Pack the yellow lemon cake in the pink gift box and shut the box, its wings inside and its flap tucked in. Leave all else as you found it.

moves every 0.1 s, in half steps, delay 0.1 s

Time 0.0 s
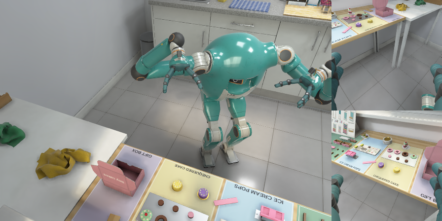C543 R510655452508544410400500491126t500425646i512574647m488574647e457683523 L634684470414539468465500594126t500575645i512426647m488426647e711726514

hold
R500494500 L500494500e507490505
R500482503e502490490 L500482500e515470511
R500466503e503478485 L501466502e520452518
R498452501e504464486 L500452503497500500500e520438515
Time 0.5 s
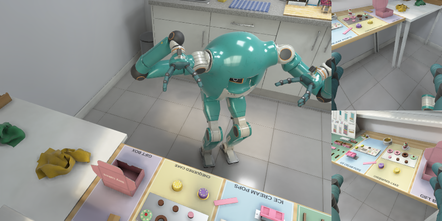C543 R510651453508543410400500491126t500425646i512574647m488574647e457680521 L634680470414539467464500593126t500575645i512426647m488426647e713720516

R498444501497500500500e504454486 L498442501e518432509
R501448502e502456490 L500448500e513438510
R500456500500500500500e502458496 L500458500e509448514
R500462500e502460499 L500462500e506452513
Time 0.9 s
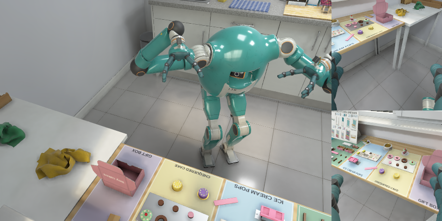C543 R510640453508543410400500491126t500425646i512574647m488574647e458670519 L634668470414539467465501593126t500575645i512426647m488426647e716706518

R500462500e502462499 L500460500e506450513
R500462500e500462500 L500462500e506450516
R499470498e501468502 L500472500e505456522
R500486497503500500500e501480502 L500486497503500500500e505468525
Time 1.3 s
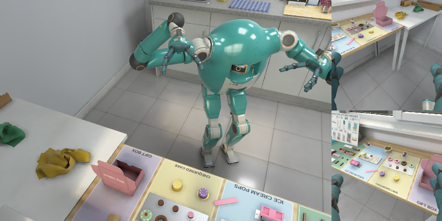C543 R510632453508543410400500491126t500425646i512574647m488574647e458662519 L634660470414539467465501594126t500575645i512426647m488426647e718696522

R502500496e502494496 L502500496e503486516
R500504497 L502504499e502498506
hold
hold
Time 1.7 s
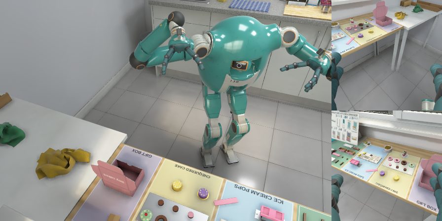C543 R510632452508544411400500491126t500425646i512574647m488574647e458662519 L634661470414539468465499594126t500575645i512426647m488426647e718694524

L500496500
hold
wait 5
B500499499
B502497496
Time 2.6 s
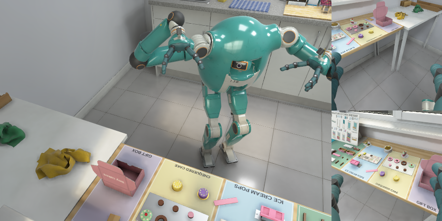C543 R510632452508544410400500491126t500425646i512574647m488574647e458662519 L634660470414539468465500594126t500575645i512426647m488426647e718694524

B505493492
B508488488
B510484483
B513480479
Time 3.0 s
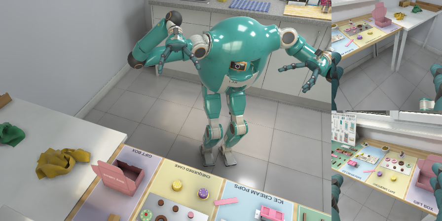C543 R504632452505544410400500494126t500425646i512574647m488574647e452662520 L628660466413539470467500594126t500575645i512426647m488426647e712694516

B515477475
B516474471
B518471468
B520468466
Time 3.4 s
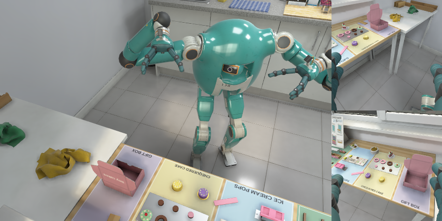C543 R485632451498544410400500502126t500425646i512574647m488574647e438662523 L610660455411539477475499597126t500575645i512426647m488426647e697694497

B521465463
B522464461
B523462459
B523462459
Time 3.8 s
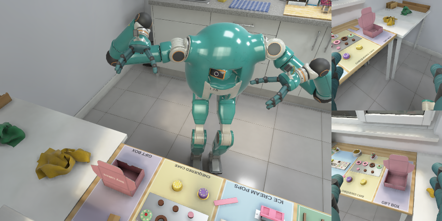C543 R459632453488544411401500514126t500425646i512574647m488574647e420662530 L583660442409539488486500599126t500575645i512426647m488426647e674694473

B523461459
B523461459
B523462459
B523463460
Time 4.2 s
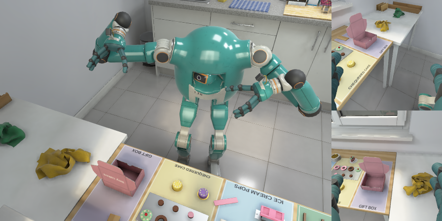C543 R430632458477544413403500526126t500425646i512574647m488574647e401662539 L552660432408539499499500600126t500575645i512426647m488426647e646694451

B522465461
B521467464
B519468466
B518471469
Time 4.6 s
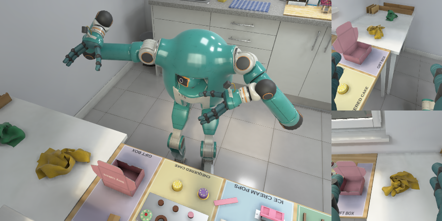C543 R404632466467544416407500537126t500425646i512574647m488574647e386662550 L522660426408539510511500599126t500575645i512426647m488426647e619694434

B516475472
B514478476
B512481480
B509485484
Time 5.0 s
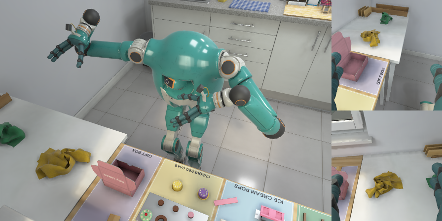C543 R387632473460544419410500544126t500425646i512574647m488574647e376662558 L501660423410539517519499598126t500575645i512426647m488426647e600694425

B507489488
B504494493
hold
hold
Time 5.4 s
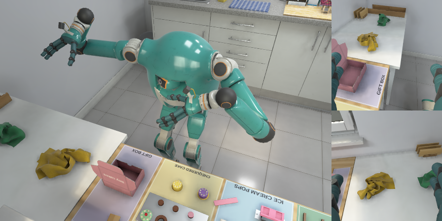C543 R380632476458544421412500547126t500425646i512574647m488574647e373662560 L493660423410539520522500598126t500575645i512426647m488426647e593694422

hold
hold
hold
hold
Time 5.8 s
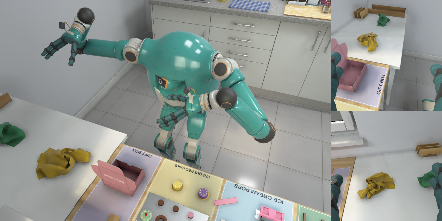C543 R381632476458544421412500547126t500425646i512574647m488574647e373662560 L494660423410539520522500598126t500575645i512426647m488426647e594694422

Re496508483
Re493514469
Re493514469
Re493516469
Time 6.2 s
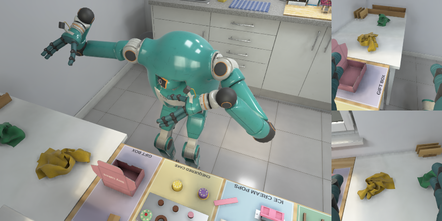C543 R381632476458544421412500547126t500425646i512574647m488574647e372664555 L494660423410539520522500598126t500575645i512426647m488426647e594694422

Rt500501500i500499500m500499500e493516469 Lt500498500i500502500m500502500
R504506489503494500500t500510500i500490500m500490500 L503504495502496496500t500490500i500510500m500510500
R506518472507486502500t500512500i500488500m500488500e502500506 L507512486502488490500t500488500i500512500m500512500
R508526457510478502500t500511499i500489499m500489499e503498513 L512518480504482486500t500489500i500511500m500511500
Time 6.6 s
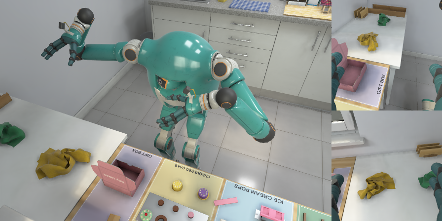C543 R381633474460545420410499544119t500431646i512567647m488567647e371666552 L494661422411541518519498598119t500569646i512432647m488432647e595693422

R514534447514472501500t500508499i500490499m500490499 L514522476506478482500t500492500i500511500m500511500
R514538442515468503500t500506500i500489500m500489500 L514524473506474479500t500494500i500511500m500511500
R513536440514468504500t500506500i500488500m500488500 L515524472506474479500t500495500i500511500m500511500
R513536440514468504500t500506500i500488500m500488500e496496483 L515526472506474479500t500494500i500511500m500511500
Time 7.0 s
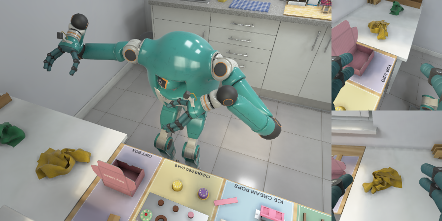C543 R384640463477553418403493523095t500442646i512554647m488554647e371665552 L497666416415553505501493600095t500558646i512446647m488446647e600686423

R514536442515468503500t500507500i500488500m500488500e495490478 L514526473506474479500t500493500i500511500m500511500
R513538440515468503500t500508500i500488500m500488500e496480483 L513524471506474479500t500492500i500510500m500510500
R513538440514468504500t500509500i500488500m500488500 L514524470506474479500t500492500i500504500m500504500
R514536439513470503500t500509500i500489500m500489500 L515524472506474479500t500491500i500504500m500504500
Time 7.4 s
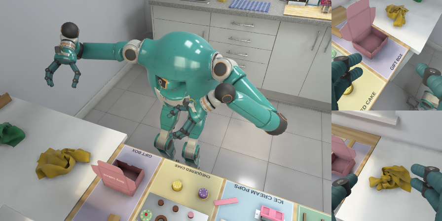C543 R388649449495562422401490498072t500450646i512540647m488540647e370660548 L501672410425565492480489597075t500550646i512458647m488458647e603679422

R514536439514470501500t500509500i500495500m500495500 L514526473508474478500t500491500
R511536441514470504500t500509500i500495500m500495500 L513524471506474479500t500499499i500505499m500505499
R510536440514470504500t500511500 L513524471505476478500t500500499i500501500m500501500
R512538439514468501500t500504499i500496499m500496499 L513526471506476479500t500496500i500503500m500503500
